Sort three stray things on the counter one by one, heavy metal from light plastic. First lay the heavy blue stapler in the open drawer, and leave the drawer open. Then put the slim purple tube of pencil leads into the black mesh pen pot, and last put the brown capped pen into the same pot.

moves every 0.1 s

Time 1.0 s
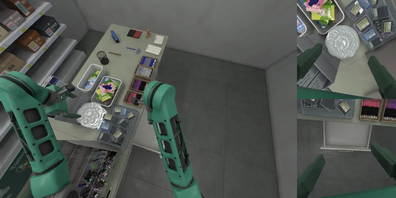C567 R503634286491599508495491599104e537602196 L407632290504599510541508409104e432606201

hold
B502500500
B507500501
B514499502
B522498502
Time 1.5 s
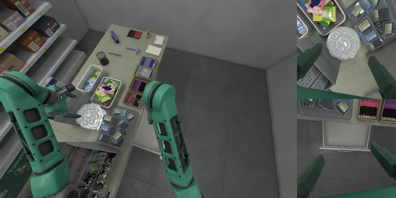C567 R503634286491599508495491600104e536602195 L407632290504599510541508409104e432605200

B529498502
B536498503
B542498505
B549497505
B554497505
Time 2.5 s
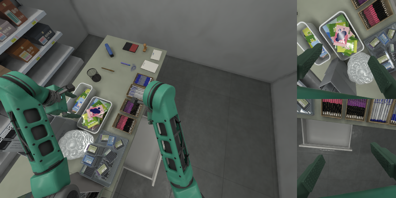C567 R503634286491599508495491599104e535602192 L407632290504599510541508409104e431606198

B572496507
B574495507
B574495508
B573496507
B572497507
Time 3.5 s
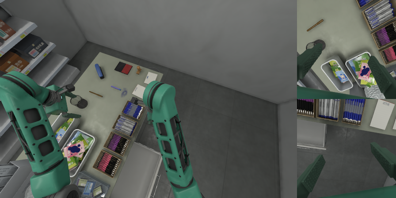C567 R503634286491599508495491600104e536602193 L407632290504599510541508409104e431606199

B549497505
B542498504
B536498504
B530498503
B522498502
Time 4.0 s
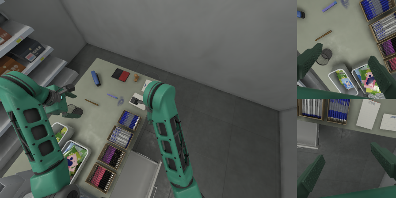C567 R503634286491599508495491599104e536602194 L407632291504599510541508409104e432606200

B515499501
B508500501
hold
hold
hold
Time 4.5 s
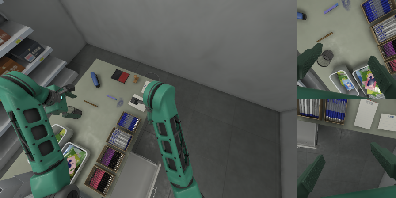C567 R503634286491599508495491600104e537602196 L407632290504599510541508409104e432605201

hold
hold
R500502500 L500502500
R500506500e500506500 L500506500e500506500
R500513500e500513500 L500512500e500513500
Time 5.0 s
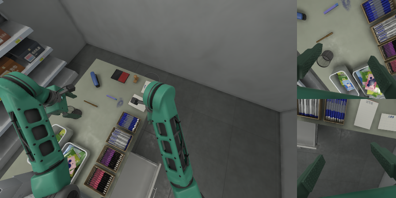C567 R503635286491599508495491599104e537602196 L407632291504599510541508409104e432605201

R500519500e500519500 L500519500e500519500
R500524500e500522499 L500524500e500523499
R500527500e500525499 L500528500e500525499
R500528500e500526499 L500527500e500526499
R500526500e500525500 L500526500e500525500
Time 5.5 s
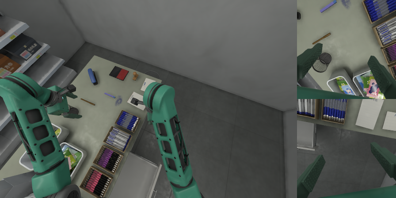C567 R503636286491599508495491600104e537601195 L407634291504599510541508409104e432605201

R500523500e500524500 L500524500e500524500
R500523500e500524500 L500524500e500524500
R500523500e500524500 L500523499e500524500
R500524500e500524500 L500524500e500524500
R500523500e500524500 L500524500e500523500
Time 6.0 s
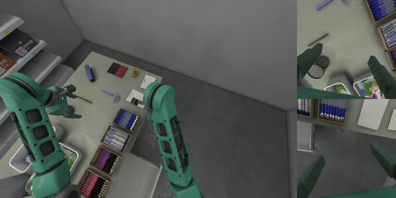C567 R503636286491599508495491599104e537601195 L407634291504599510541508409104e432605201

R500525500e500524500 L500525500e500524500
R500522500e500523500 L500522500e500523500
R500521500e500522500 L500521500e500522500
R500521500e500522500 L500521500e500522500
R500523500e500523500 L500523500e500523500
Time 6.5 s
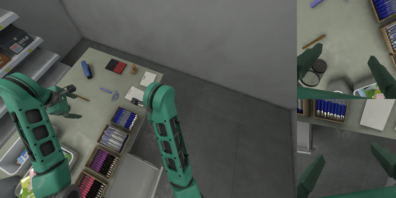C567 R503636286491599508495491599104e537602195 L407634290504599510541508409104e432605201

R500521500e500522500 L500521500e500522501
R500516500e500519501 L500516500e500518501
R500509501e500513501 L500509500e500512501
hold
hold
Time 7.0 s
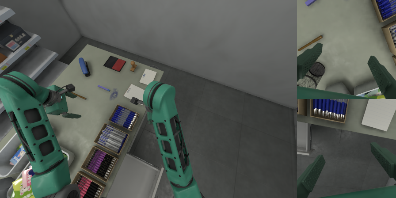C567 R503635286490599508495491599104e536603196 L407632290504599510541508409104e432606201

L500501500
hold
hold
L498501507501497499466
L496503515502492499500
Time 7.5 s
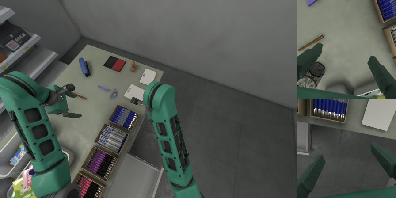C567 R503635286491599508495491600104e536603196 L406633292504599511543508410104e432606202

L493505525503487498500
L491506534504483498500
Re500499500 L488508544505478497500e489518534
L486509551506474496500
L484509555507471496500
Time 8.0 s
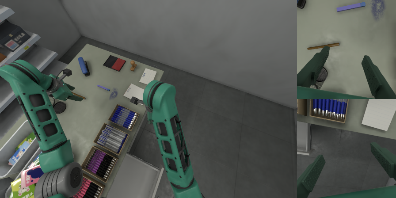C567 R503633286491599508495491599104e537601196 L400635312504598520572511432070e427612216

L483508557508470496500
L483510558508470496500
L483511558508470496500
L483510558509470496500
L482510558510471496500
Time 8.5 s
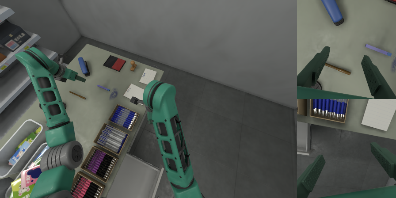C567 R503633286491599509495491599104e537601196 L391640340497594533597511478070e421615234

L482510557510471496500
L482510557509471496500
L482509556510471497500
R500500500 L483508553510473497500
L485508545509476497500
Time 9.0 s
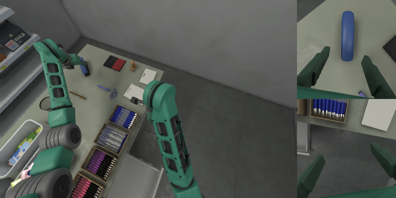C567 R503634286491599509495491599104e537601196 L382645367484589542596504527070e418611251

L488506537507481498500
L491505527506486499500
L494504518504491500500
L497502508502496500500
L499501503
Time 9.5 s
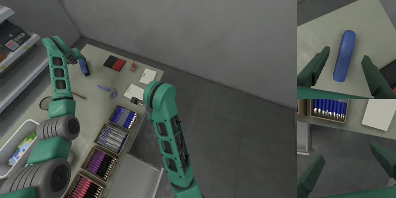C567 R503634286491599508495491599104e537601196 L378646377478587544590500544070e416606259

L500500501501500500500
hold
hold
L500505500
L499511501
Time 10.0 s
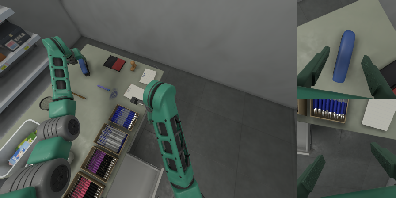C567 R503634286491599508495491600104e537601196 L378648378478586545590500544070e416606259

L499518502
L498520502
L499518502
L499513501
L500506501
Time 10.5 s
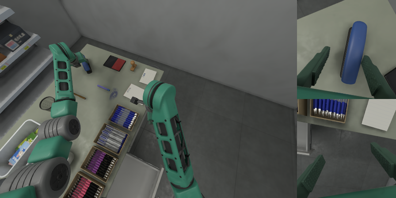C567 R503634286491599508495491599104e537601196 L378655379478586545590500544070e416607259

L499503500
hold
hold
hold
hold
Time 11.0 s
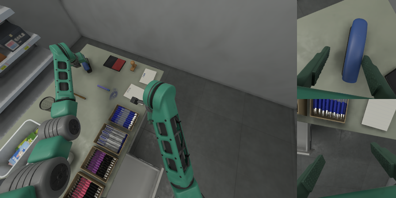C567 R503634286491599508495491599104e537601195 L377656379478586545590500544070e416607259

hold
L500501500500500500484
L500504503500499500500
L500507507499498500500
L500512513499497501500
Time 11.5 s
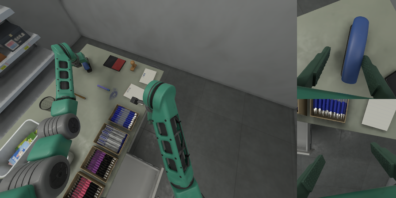C567 R503634286491599508495491600104e536601196 L378658381478587544589500545064e416606260

L499514518500496501500
L499516516500497501500
L499515512500498500500
L500512508500499500500
L500510504500499500474
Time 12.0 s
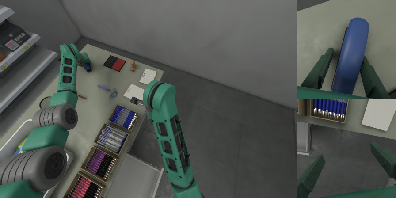C567 R503634286491599508495491599104e537601195 L377665387475587543587500549054e415600268

hold
L500503500
hold
hold
hold
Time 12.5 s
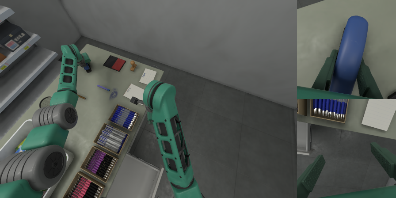C567 R503634286491599508495491599104e537601195 L377666387475587543587500549037e415599269

hold
hold
hold
hold
L500498500
L500491500
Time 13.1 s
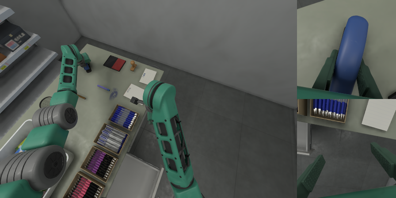C567 R503634286491599508495491600104e537601196 L377666387475587543587500549036e415599269

L500481500
L500467499
L501460494
L505458479500501500500
L510464462
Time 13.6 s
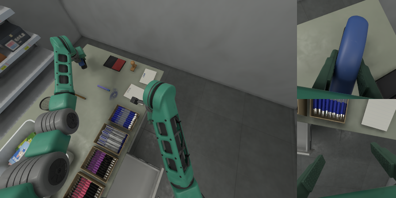C567 R503633286491599508495491599104e537601195 L379649382475586544587500549036e416602264

L515474447
L517480440500501500500
L517483436
L517483435499501500500
L517484435
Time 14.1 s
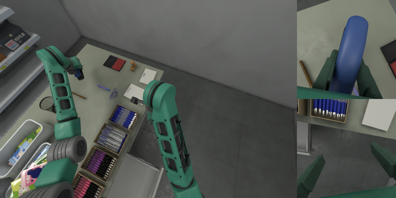C567 R503634286491599508495491600104e537601196 L388639352476586545588500547036e423617240

L517484437499501500500
L518484436
L518484436499501500500
L517483436
L517483435499501499500
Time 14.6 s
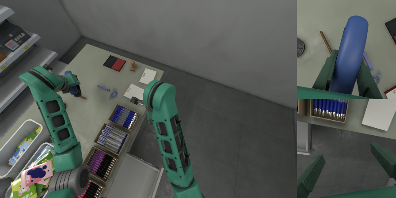C567 R503634286491599508495491600104e536601196 L397630320476586545589500546036e429622214

L517484437499501499500
L516485439499501500500
L514487447499501500500
L512488454
L509492467
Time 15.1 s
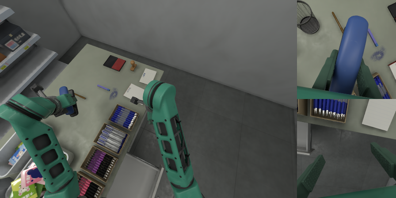C567 R503634286491599508495491600104e537601196 L405624294477586545590500545036e434620189

L506495478
L503498489
L501499496500501500490
hold
L500500500500500500500
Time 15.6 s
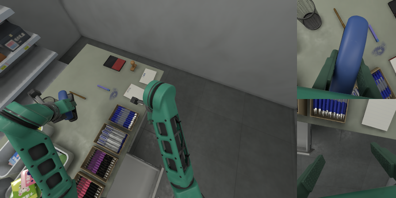C567 R503634286491599508495491600104e537601196 L406623289478587545590500544036e435619183

hold
hold
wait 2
B500500501
B500499505
B501498510
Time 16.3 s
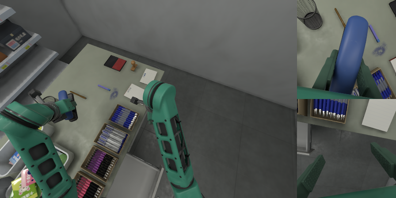C567 R503634286491599508495491600104e536601195 L406623289478587545590500544036e435619183

B502496517
B503495523
B504493529
B504492534
B505491540
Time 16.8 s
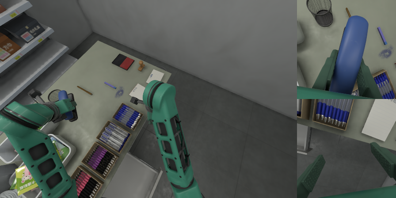C567 R503634286491599508495491600104e536601195 L406623289478587545590500544036e435619184

B506491545
B507490550
B508488556
B508487561
B508486564
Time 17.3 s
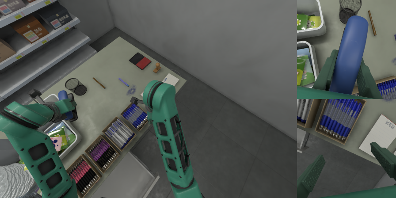C567 R503634286491599508495491600104e536601194 L406623289478587545590500544036e434619184

B509485569
B510484572
B510484576
B511484578
B511483581
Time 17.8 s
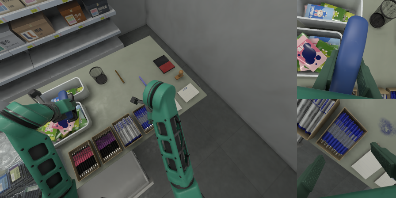C567 R503634286491599508495491600104e536601194 L406623289478587545590500544036e434619184

B511482582
B512482586
B512481587
B512481587
B512482587
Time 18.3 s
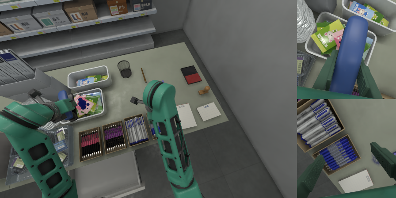C567 R503634286491599508495491600104e536601194 L406623289478587545590500544036e434619184

B512482587
B512482587
B512482586
B512482585
B512482583
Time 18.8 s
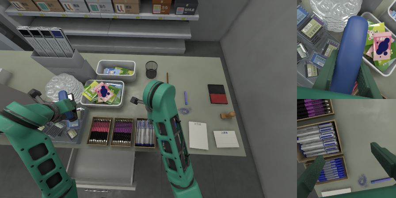C567 R503634286491599508495491600104e536601194 L406623289478587545590500544036e434619184

B511482582
B511483579
B510484576
B510485573
B509485570
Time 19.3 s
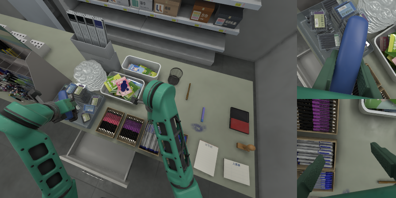C567 R503634286491599508495491600104e536601194 L406623289478587545590500544036e434619184

B509486566
B508486562
B508487558
B507489553
B506490547
